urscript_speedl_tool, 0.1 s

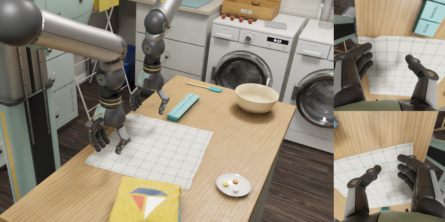R -131 641 886, -2 100 1, -89 -3 45, 36, tips 0 -28 145, 23 26 146, 0 26 147, -23 26 147. L -26 643 1135, -3 100 2, 94 3 -34, 74, tips 0 46 145, 23 -46 147, 0 -46 147, -23 -46 147. Base. Camera 708, 3 50 87, 100 -6 0

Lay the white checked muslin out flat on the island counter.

speedl(in_tool([-0.016, -0.099, -0.024, -0.02, 0.00, -0.07]), a=5) # right
rq_move(175) # right
set_thumb([0.000, 0.000, 0.000]) # right
set_index([0.000, 0.000, 0.000]) # right
set_middle([0.000, 0.000, 0.000]) # right
set_ring([0.000, 0.009, 0.000]) # right
speedl(in_tool([0.005, 0.091, -0.026, 0.00, 0.00, 0.00]), a=5) # left
rq_move(106) # left
set_thumb([0.000, 0.012, 0.000]) # left
set_index([0.000, -0.015, 0.000]) # left
set_middle([0.000, -0.019, 0.000]) # left
set_ring([0.000, -0.013, 0.000]) # left
set_base([0.000, 0.000, 0.00])
